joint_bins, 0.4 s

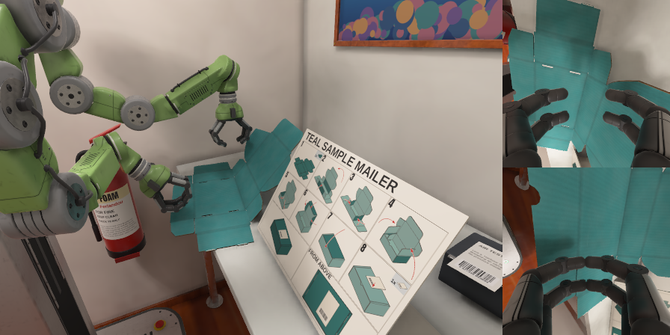R joints -73 -50 56 87 -7 -103 113, 317 7 51, 63 -8 -77, 77 -8 64, 0, tips 18 -8 130, 18 5 130, -18 6 130, -18 -7 130. L joints -2 1 51 64 71 -157 -109, 532 169 136, -3 -5 -100, 100 -2 -3, 49, tips 18 33 132, 18 -32 131, -18 -32 131, -18 33 131. Torso joints 734. Base. Camera 216 -755 490, 35 84 -42, 91 -41 -7

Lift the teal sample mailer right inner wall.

137 134 127 124 129 134 117 1 128 128 128 128 128 128 128 128 128 128 128 128 130 142 113 124 123 135 120 98 128 128 128 128 128 128 128 128 128 128 128 128 128 74 118 113
